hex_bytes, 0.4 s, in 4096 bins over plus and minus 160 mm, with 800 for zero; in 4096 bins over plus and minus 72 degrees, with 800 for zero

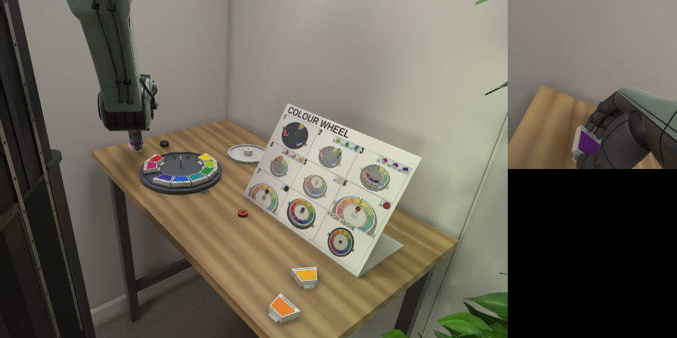R -372 558 1196, 0 100 1, -33 -1 94, 35, tips 20 27 148, 30 81 150, 8 81 150, -14 52 67. Base. Camera 615, 2 47 88, 100 -5 0

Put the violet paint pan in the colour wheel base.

800800800800800800D3C8008008008008008008008008008008008009058007FD
